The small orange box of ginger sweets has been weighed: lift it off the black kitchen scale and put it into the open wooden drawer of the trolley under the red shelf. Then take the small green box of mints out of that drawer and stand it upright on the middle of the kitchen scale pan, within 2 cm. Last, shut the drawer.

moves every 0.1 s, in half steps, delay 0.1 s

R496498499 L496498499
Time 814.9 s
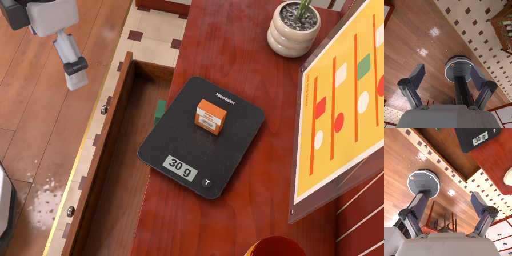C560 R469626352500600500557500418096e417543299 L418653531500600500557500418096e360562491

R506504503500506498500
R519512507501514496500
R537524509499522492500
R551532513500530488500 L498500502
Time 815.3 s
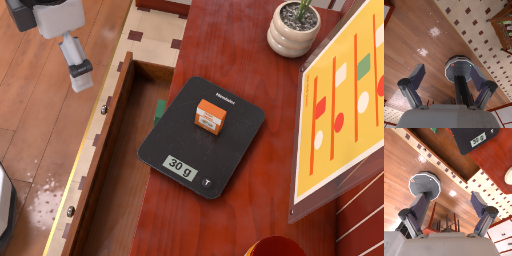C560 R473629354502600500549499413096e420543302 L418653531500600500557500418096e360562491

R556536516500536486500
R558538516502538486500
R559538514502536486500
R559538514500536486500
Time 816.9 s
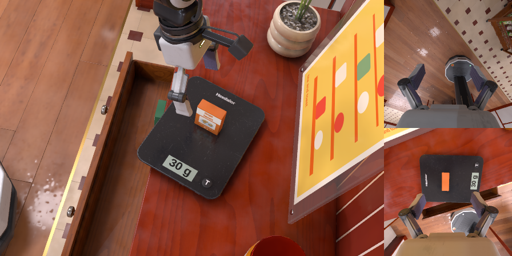C560 R521661366528595484453499412096e447563347 L418653531500600500557500418096e360561490

R510504503
hold
hold
hold
hold
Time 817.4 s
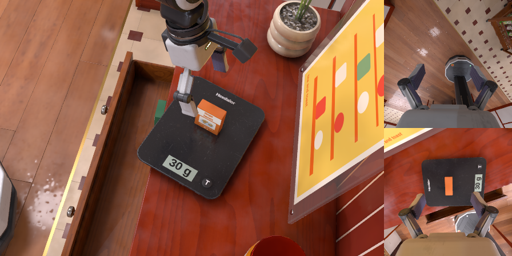C560 R523661366530594483450500413096e447564348 L418653531500600500557500418096e360561490

hold
R494496501
R492494501
hold
R496496499
hold
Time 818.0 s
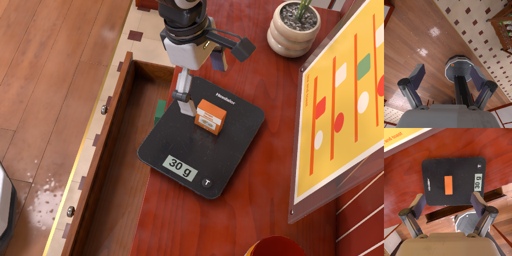C560 R522661366530594483450500413096e447564348 L418653531500600500557500418096e360562490

hold
R503520494498502500460
R509542491498502500460
R512554490500500500460
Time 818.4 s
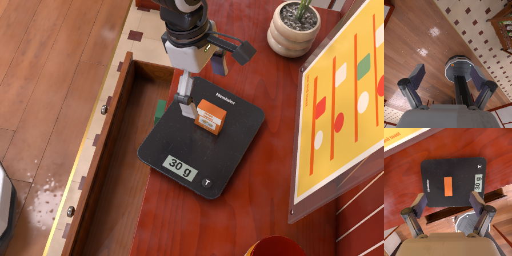C560 R524665365529594482450500414073e449567349 L418653531500600500557500418096e360562490

R514554488
R510542489
R505526493
R498510498
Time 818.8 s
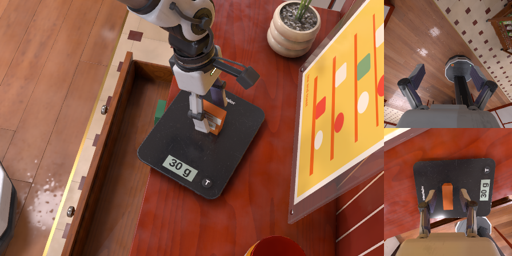C560 R527675363529594483450500413052e452575350 L418653531500600500557500418096e360561490

hold
hold
R498496500500500500461
hold
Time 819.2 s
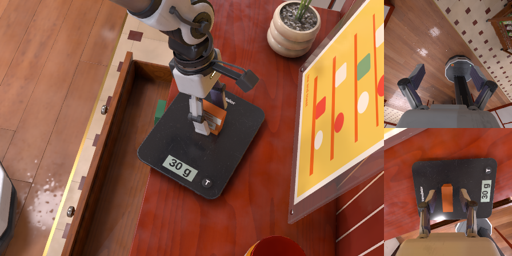C560 R527675363530594483450500413048e452575350 L418653531500600500557500418096e360561491

R496498499
hold
hold
hold
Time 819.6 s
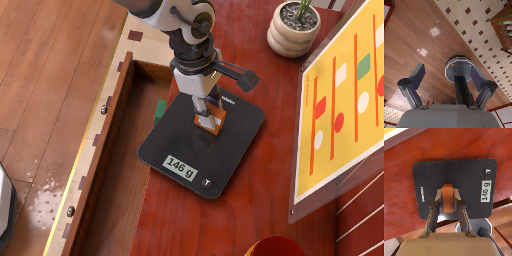C560 R527675363530594483450500413019e452575350 L418653531500600500557500418096e360561490

R496498499498500500492
hold
hold
hold
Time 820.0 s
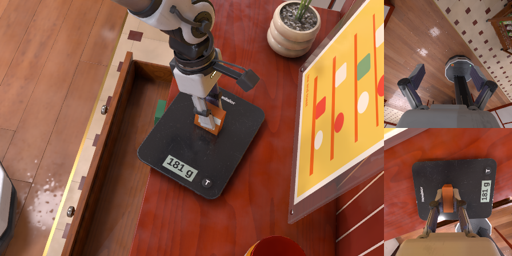C560 R527675363529594482450499413018e452575350 L418653531500600500557500418096e360562490

hold
R492474501
R481454503500498500500
R450452509500492500500
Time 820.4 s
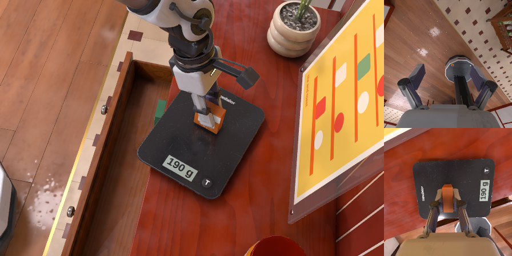C560 R525670364530594483451500413018e450571349 L419653531500600500557500418096e360562490

R415468516500486500500
R394482519500482500500
R390492521500482502500
R392506521500482502500
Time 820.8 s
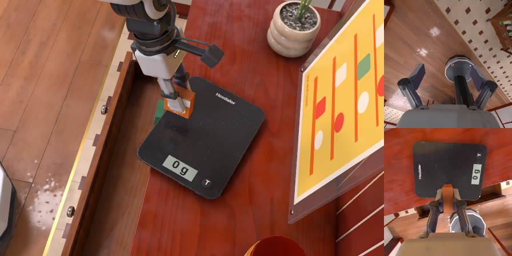C560 R507667367533593486461500408018e444558344 L418653531500600500557500418096e360562491

R396524520500482502500
R415554514500482502500
R440580510502484502500
R471600506502488502500
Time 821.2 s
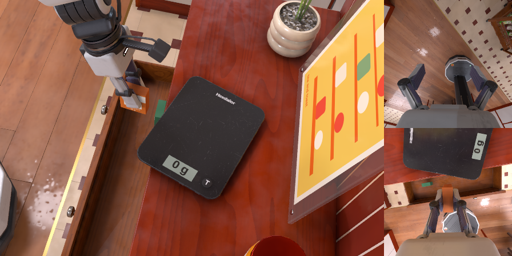C560 R490677370534594490473499404018e444558346 L418653531500600500557500418096e360562491

R492606501502492502500
R504608499500494500500
R506606499500494498500
R506604499500494498500
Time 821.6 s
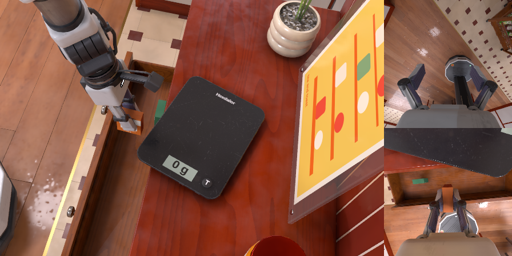C560 R490700370533594491477499403018e451575355 L419653531500600500557500418096e360562490

R507604497502494498500
R507600497502494498500
R506596499
R504582501500496498500
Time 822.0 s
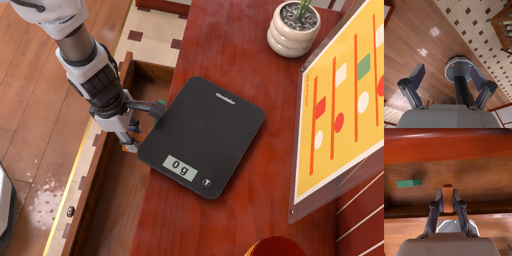C560 R492721370533594493481499402018e455594362 L418653531500600500557500418096e360561490

R504564499
R502544498
R500528500
R498512500
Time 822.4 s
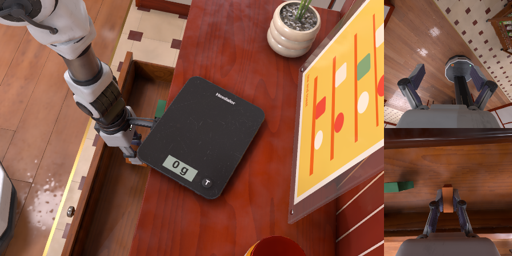C560 R493733370534594493482499402018e455605365 L418653531500600500557500418096e360561490

hold
hold
hold
R496500499
R496504499
